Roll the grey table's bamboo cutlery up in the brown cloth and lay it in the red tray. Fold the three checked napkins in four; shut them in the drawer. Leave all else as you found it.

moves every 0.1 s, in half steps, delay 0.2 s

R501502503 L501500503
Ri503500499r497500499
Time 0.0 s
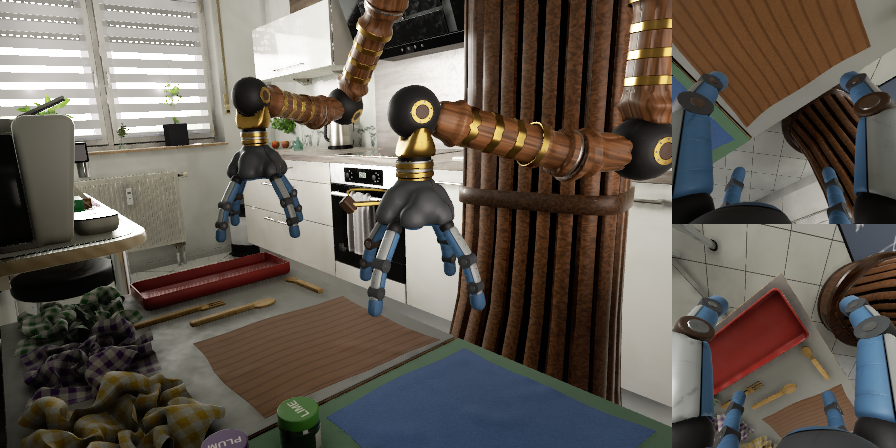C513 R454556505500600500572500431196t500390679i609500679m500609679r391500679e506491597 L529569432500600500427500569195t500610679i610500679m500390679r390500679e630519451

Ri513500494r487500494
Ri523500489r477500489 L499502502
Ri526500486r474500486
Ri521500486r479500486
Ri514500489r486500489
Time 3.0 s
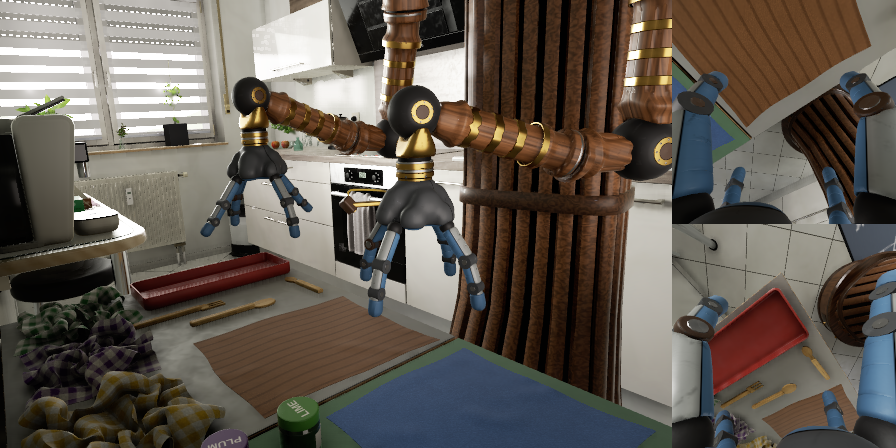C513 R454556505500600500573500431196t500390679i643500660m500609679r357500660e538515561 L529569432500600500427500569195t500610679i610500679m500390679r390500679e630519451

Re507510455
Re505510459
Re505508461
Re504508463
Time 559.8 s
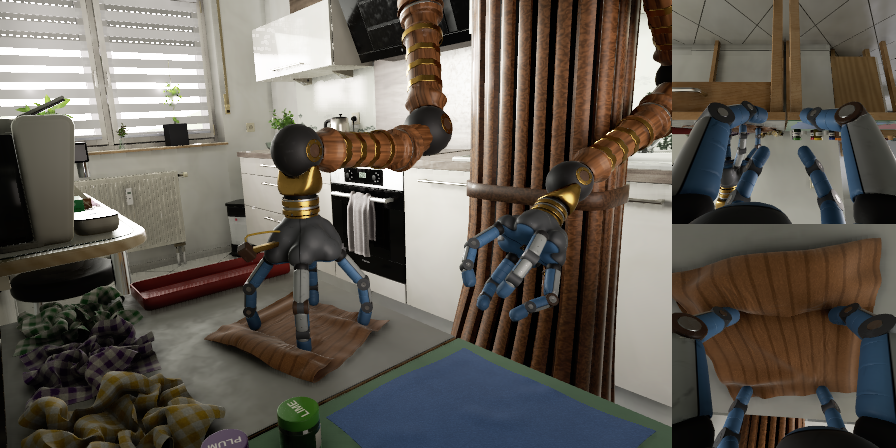C513 R484581431500600500507500600165t500408678i593499679m500592679r409501679e551509513 L562576432435558451575558468070t500544679i545500679m500455679r455500679e691487512

R507508508
Ri498501500r498499499
hold
Rr498499500
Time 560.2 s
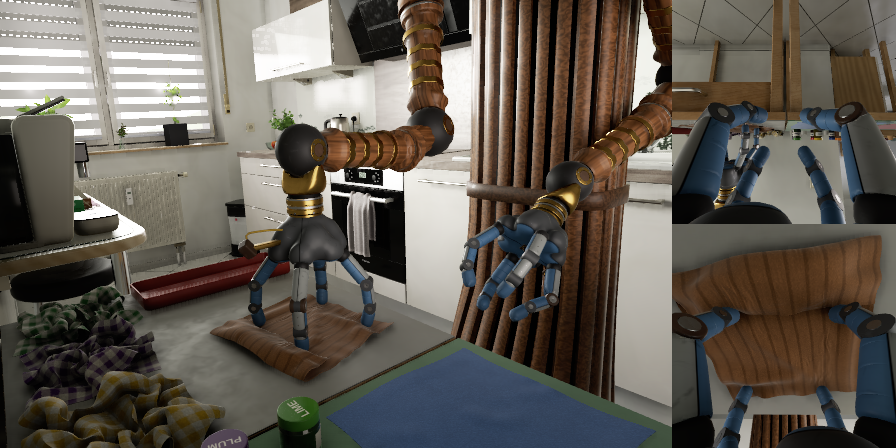C513 R485581432500600500513500599165t500408678i594499679m500592679r409501679e552509514 L562576432435558451575558468070t500544679i545500679m500455679r455500679e691487512

R503506507498502500500r498499500
Ri498501501
R505506507498504500500i498501501
R512506513498506500500
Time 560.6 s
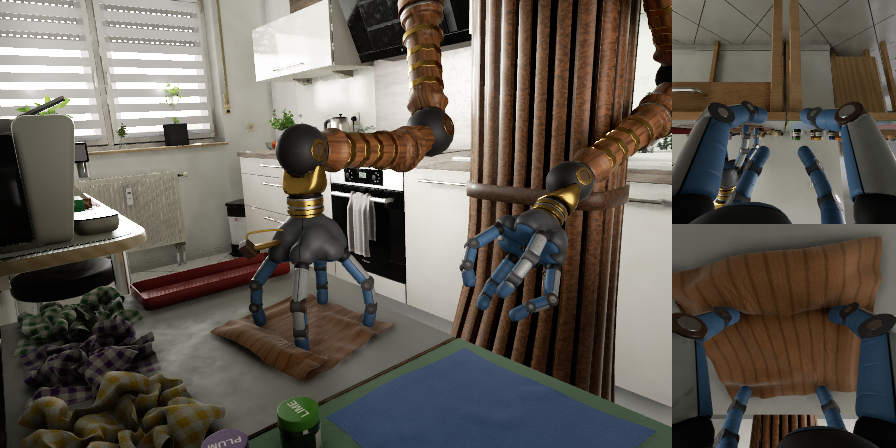C513 R485581432500600501514500599165t500408678i593500679m500592679r407500678e552509514 L562576432435558451575558468070t500544679i545500679m500455679r455500679e691487512

R519508516498508500500i497501501r500500501
R521508517498508500500m500499501
R519508516498508500500
R519508518500508500500r500501500
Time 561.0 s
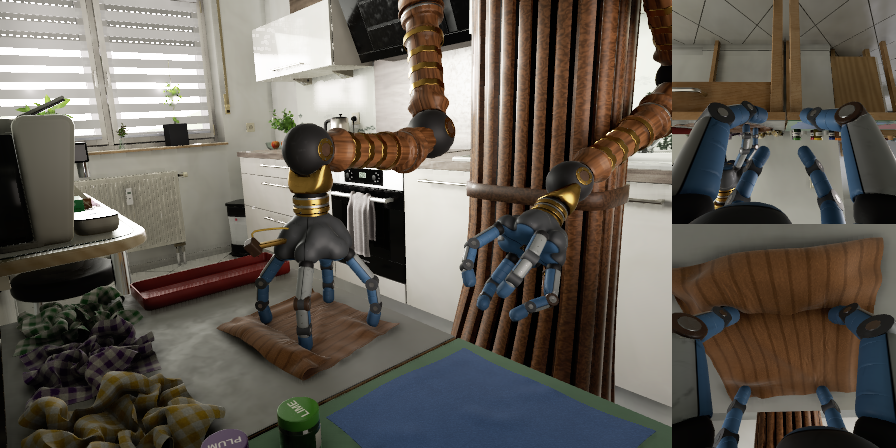C513 R487581433500600500518500598165t500408678i592500679m500592679r407499679e553510517 L562576432435558451575558468070t500544679i545500679m500455679r455500679e691487512

R519508518500508500500i498501500
R521508517498508500500m499500500r500502500
R521508517498508500500m498500500r499502500
R519506518498508500500i499501500
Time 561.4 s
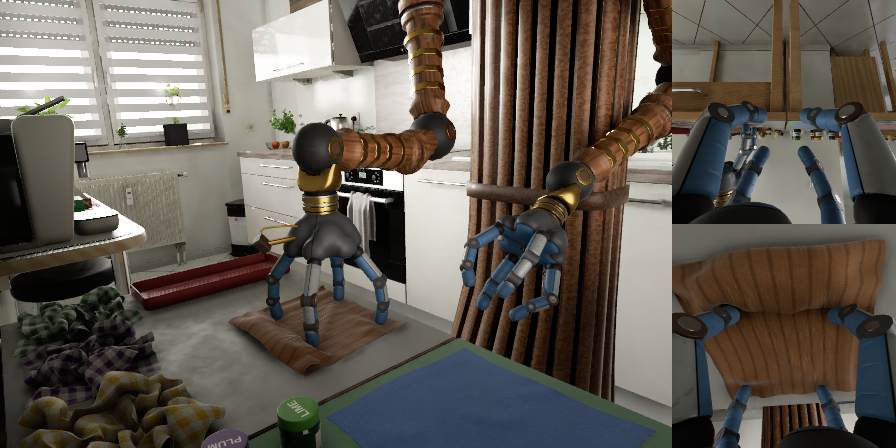C513 R491581436500600501524500597164t500408678i591500679m501592679r408499679e554512521 L562576432435558451575558468070t500544679i545500679m500455679r455500679e691487512

R519506518498506500500m498500500
R519506516498504500500i500501500
R519506516
R519506516m499501500
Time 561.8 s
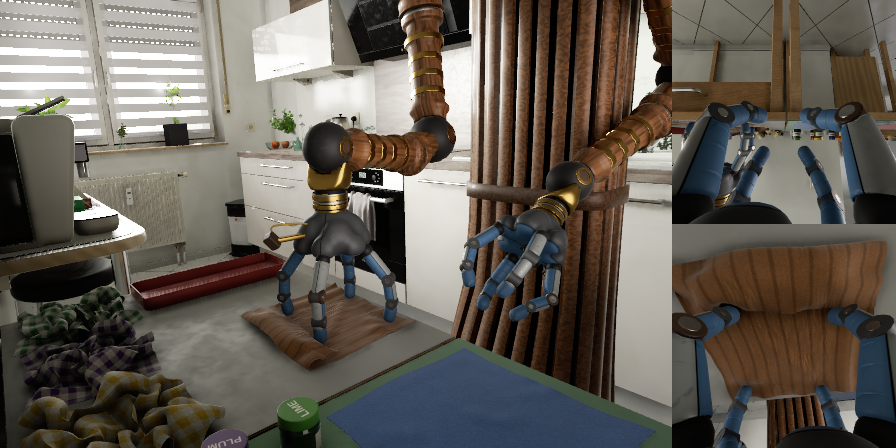C513 R495581439500600501528500596164t500408678i591501679m500592679r408500679e556514526 L562576432435558451575558468070t500544679i545500679m500455679r455500679e691487512

R519506516
R519506516m499501499
R519506516i500499499m499501499
R519506518m500501500
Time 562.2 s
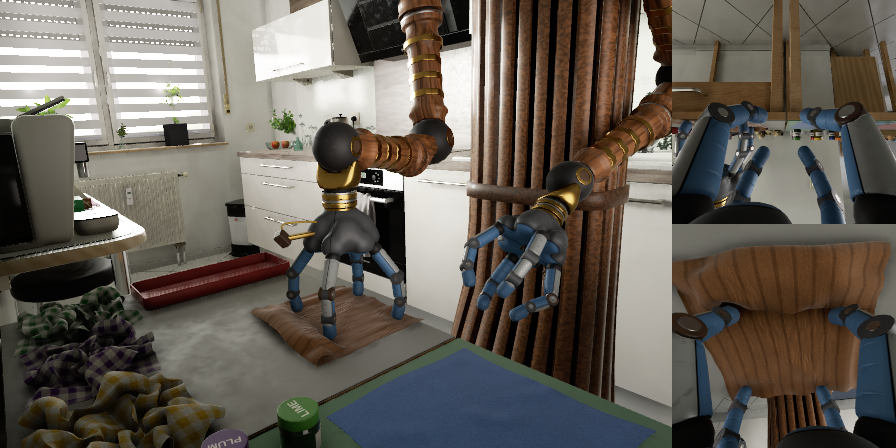C513 R499581441500600500529500596165t500408678i592501679m499592679r408500679e556516531 L562576432435558451575558468070t500544679i545500679m500455679r455500679e691487512

R516506514i499500500m501500500
hold
hold
hold
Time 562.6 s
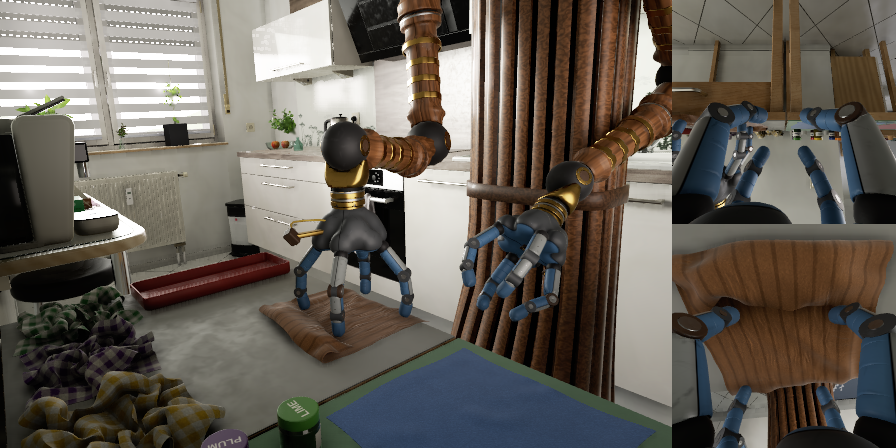C513 R502581443500600499529501596165t500408678i593500678m499593679r408500679e555517536 L562576432435558451575558468070t500544679i545500679m500455679r455500679e691487512

hold
Ri498500501
hold
R501498504
R501496504r500502499
R501492504r500500499
R501484504i501500500r500499500
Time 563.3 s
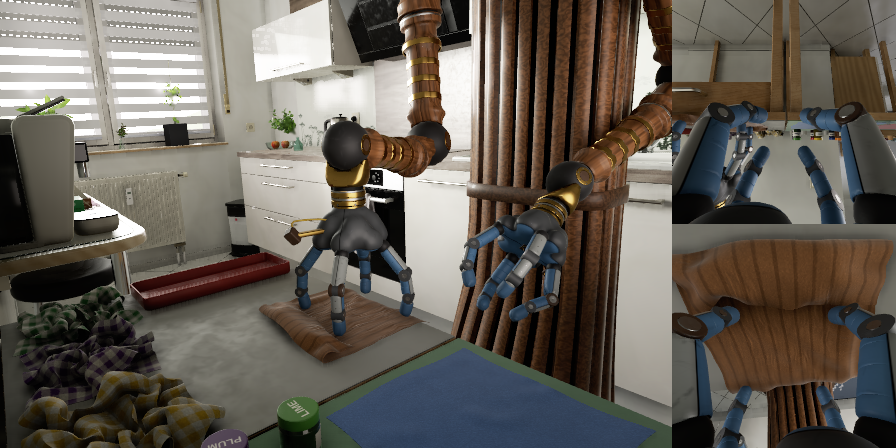C513 R503581444500600500529500596165t500408678i591500679m500592679r408501679e555517536 L562576432435558451575558468070t500544679i545500679m500455679r455500679e691487512

R501476504
R501472504
R500472502
R502474502
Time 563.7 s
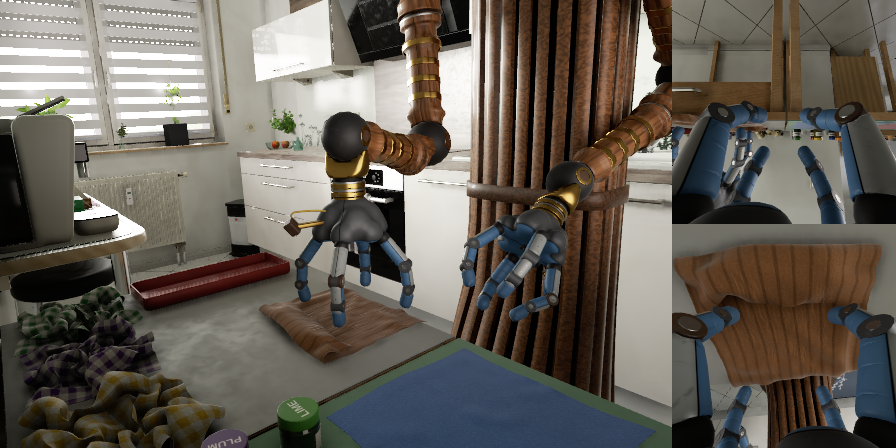C513 R503576444500600499529501596165t500408678i592500679m500592679r407500679e555517536 L562576432435558451575558468070t500544679i545500679m500455679r455500679e691487512

R501480504
R501486504
R501492504
hold
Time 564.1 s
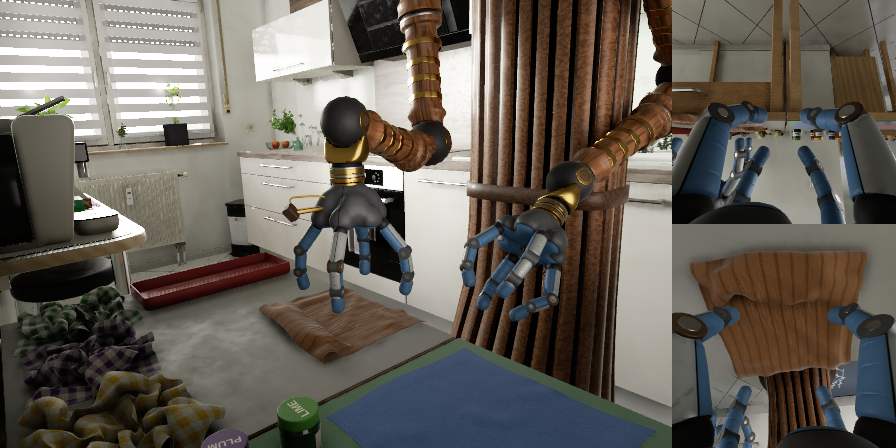C513 R503571444500600500529500596165t500408678i592500679m500592679r408500679e556517535 L562576432435558451575558468070t500544679i545500679m500455679r455500679e691487512

hold
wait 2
Le507512469
Le511514459
Rt500503500i498500500m500496500r503500500 Lt500503500i503500500m500497500r497500500e511514457
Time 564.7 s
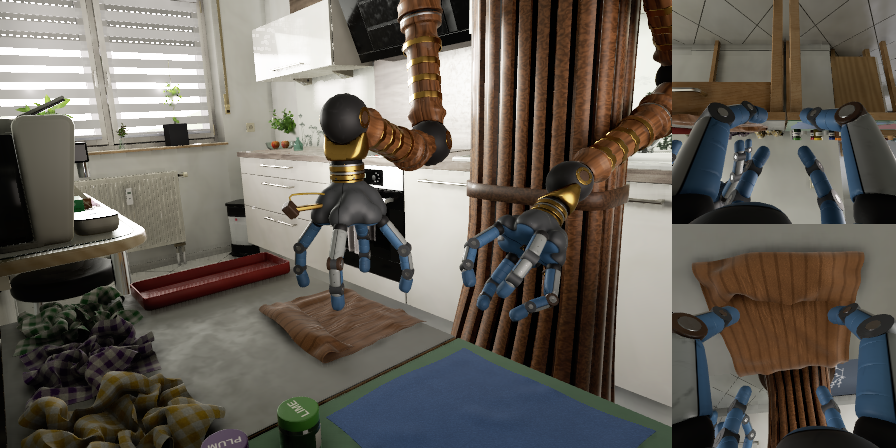C513 R503570444500600500529500596165t500408678i592500679m500592679r408500679e556517535 L562576432435558451575558468070t500544679i545500679m500455679r455500679e691487512

R499500504500494502500t500509500i492500500m500491500r509500500 Lt500504500m500496500r496500500
R499498506500488502500t500512500i488500500m500487500r512500500 Li503500500
R498494510500484502500i488500500m500487500r512500500
R496492511500478502500t500506500i488500500m500487500r512500500
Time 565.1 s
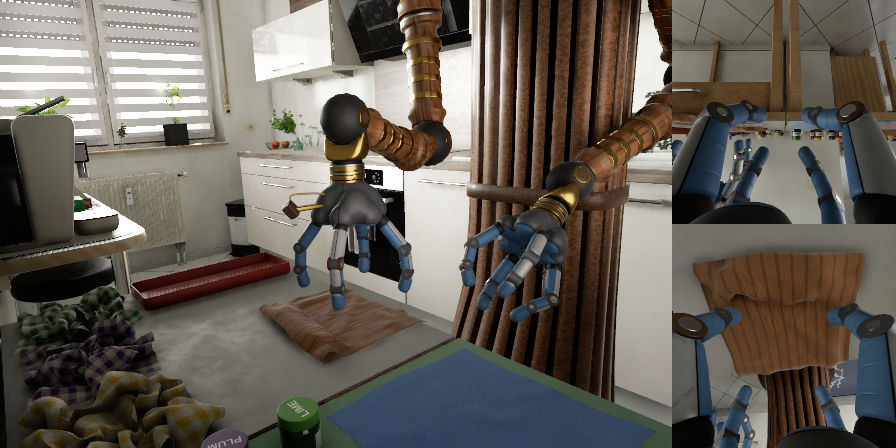C513 R502570444499600500526500597153t500414678i587500679m500586679r413500679e555517535 L562576432435558451575558468075t500548679i547500679m500452679r453500679e693488508

R496492511500472502500t500504500i488500500m500487500r512500500
R495492513500468502500t500505500i488500500m500488500r512500500
R495490513499468504500t500507500i488500500m500488500r512500500 L500502502498500502500
R495492515499468504500t500508500i488500500m500488500r512500500
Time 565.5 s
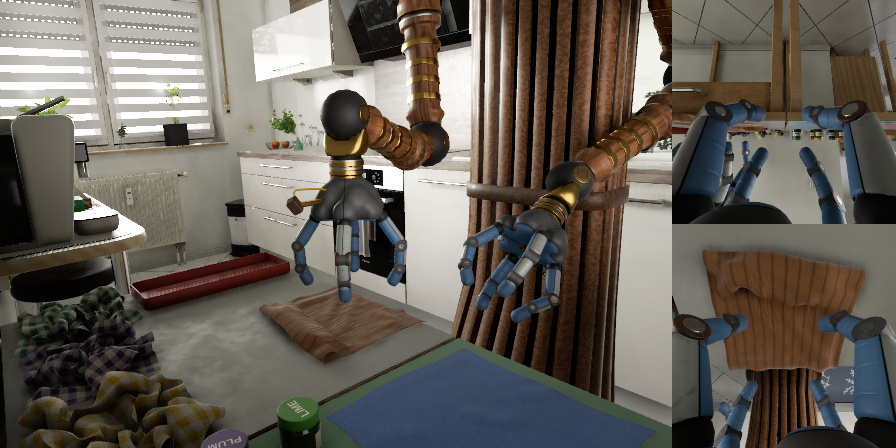C513 R501568445498600499510501600131t500422678i574500679m500572679r426500679e555517537 L562576432435558451575558468077t500548679i548500679m500451679r452500679e693488508

R497492516501468504500t500511500i488500500m500488500r512500500
R497492514501468504500t500512500i488500500m500488500r512500500 L501502504
R497492514500468502500t500512500i489500500m500495500r511500500
R495492515500468502500t500511500i495500500m500496500r505500500
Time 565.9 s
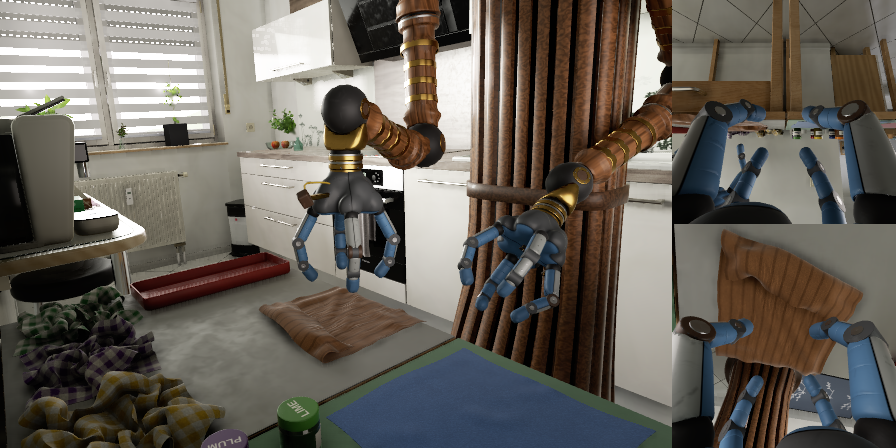C513 R500566448495600499484501599107t500432678i560500679m500558679r441500679e553518540 L562576432434557451575558467077t500548679i548500679m500451679r452500679e692488510

R495494515499468504500t500511500i496500500m500497500r504500500 L499504504
R497496516499468504500t500501500i495500499m500495499r504500499
R497496516499468504500t500504499i489500497m500489498r511500498
R497496516500466502500t500503500i500501500m500500501r500500501
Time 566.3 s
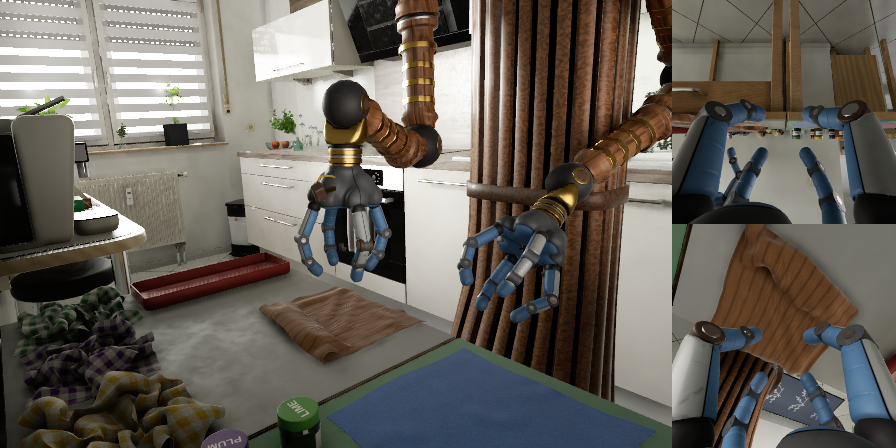C513 R499564450493600497460500591084t500447679i550500679m500550679r450500679e552519544 L562576432434557451575558467077t500548679i548500679m500451679r452500679e692488510

R499496516500466502500t500504499i497500499m500498499r503500499 L500502502
R499496516499468504500t500500501i505500501m500505501r495500501
R497498516501470506500t500501501 L499502504
R497500516501468506500m500503501 L499502506
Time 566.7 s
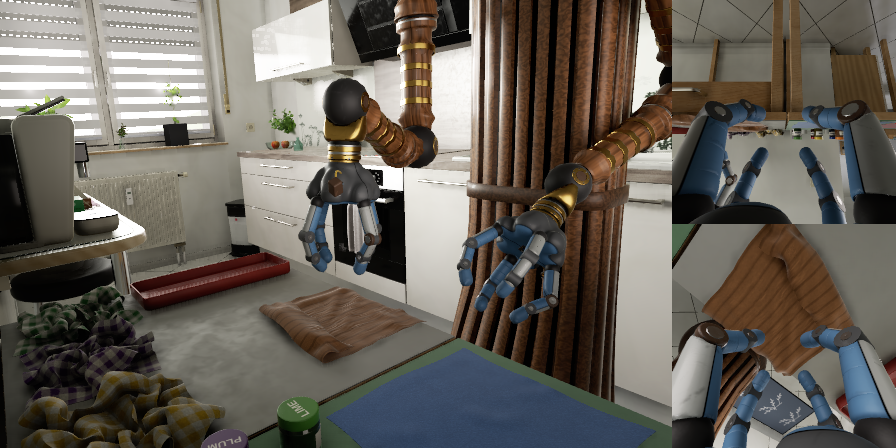C513 R498563453492600495437499578076t500451678i545500678m500546678r455500678e550520549 L562576432434557451575558467077t500548679i548500679m500451679r452500679e692488510

R499500516503468507500
R498500518502470509500 L497504503
R496500518502470509500 L497504503
R496500518502468509500 L497502505
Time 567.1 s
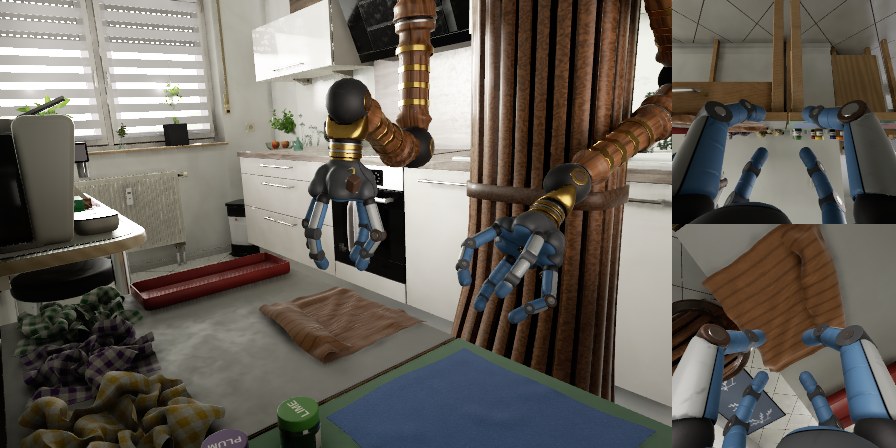C513 R497562456489599493420495560077t500451679i548500678m500548679r452500679e549520554 L561576433434557451575558467077t500548679i548500679m500451679r452500679e691488510

R498500520502468511500 L497502505500502498500
R500500520502468511500 L497504505
R500500520502470509500 L497502505500500500500
R498500520502470509500 L494502507
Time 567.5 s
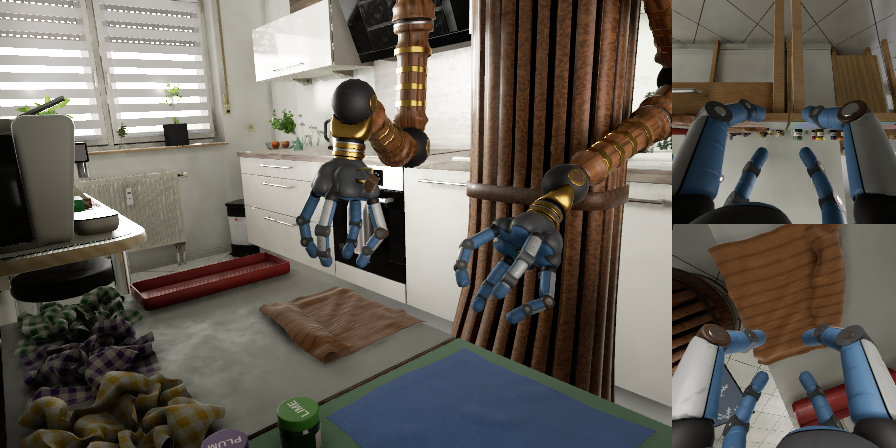C513 R496562459483598491408488538077t500452679i548500678m500548679r452500679e548520560 L560577433434558451575558467077t500548679i548500679m500451679r452500679e691489509

R500500520502468509500e486498519 L494504507
R500500520500468508500e483496523 L496504507
R502500521500470508500 L496504507
R502502521502470511500 L494504507
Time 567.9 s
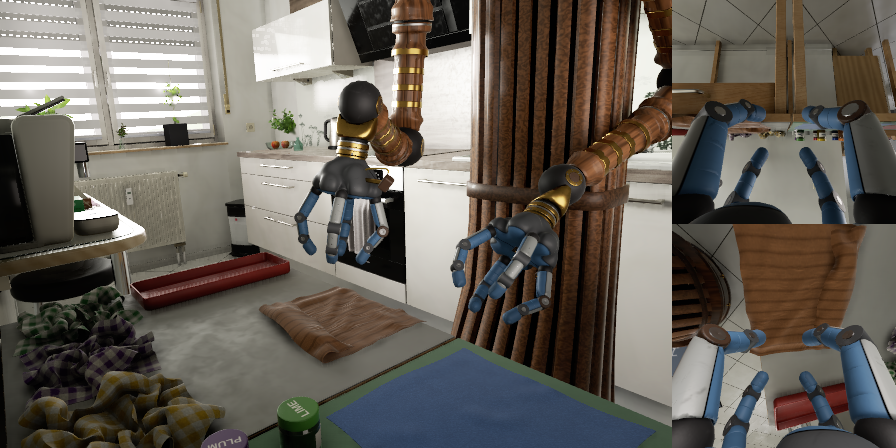C513 R496561464478597488403479511077t500452679i548500678m500548679r452500679e543520571 L559577434434558451575558467077t500548679i548500679m500451679r452500679e690489510

R502502519502468511500 L494504507
R503502517502468509500 L494504507500500498500
R505500517502468509500 L496504507
R506500518502470509500 L496504507
